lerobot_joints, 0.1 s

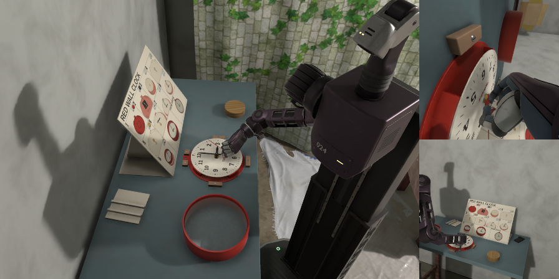R joints -45 0 52 94 109 -48 -161, 140 -426 37, 53 -61 -59, 75 66 0, 1, tips 15 29 90, 15 48 91, 5 37 55, -8 34 50, -18 34 45. Torso joints 886. Base. Camera 756 319 1092, -42 -56 -72, -81 59 1
{"j1.pos": -44.7, "j2.pos": 0.3, "j3.pos": 52.2, "j4.pos": 94.1, "j5.pos": 109.0, "j6.pos": -47.6, "j7.pos": -161.5, "grip.pos": 1, "thumb_x.pos": 14.8, "thumb_y.pos": 29.3, "thumb_z.pos": 89.8, "index_x.pos": 15.3, "index_y.pos": 48.3, "index_z.pos": 91.2, "middle_x.pos": 5.5, "middle_y.pos": 36.9, "middle_z.pos": 54.7, "ring_x.pos": -8.4, "ring_y.pos": 33.9, "ring_z.pos": 49.9, "little_x.pos": -18.2, "little_y.pos": 33.9, "little_z.pos": 45.1, "t1.pos": 886.1, "forward.pos": 0.0, "left.pos": 0.0, "turn_left.pos": 0.0}

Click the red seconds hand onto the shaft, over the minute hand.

{"j1.pos": -47.1, "j2.pos": 0.1, "j3.pos": 52.5, "j4.pos": 98.7, "j5.pos": 108.1, "j6.pos": -46.7, "j7.pos": -157.6, "grip.pos": 0, "thumb_x.pos": 14.8, "thumb_y.pos": 31.1, "thumb_z.pos": 89.2, "index_x.pos": 15.5, "index_y.pos": 45.7, "index_z.pos": 90.5, "middle_x.pos": 5.5, "middle_y.pos": 36.9, "middle_z.pos": 56.3, "ring_x.pos": -8.4, "ring_y.pos": 34.4, "ring_z.pos": 49.5, "little_x.pos": -17.9, "little_y.pos": 34.4, "little_z.pos": 44.6, "t1.pos": 886.1, "forward.pos": 0.0, "left.pos": 0.0, "turn_left.pos": 0.0}
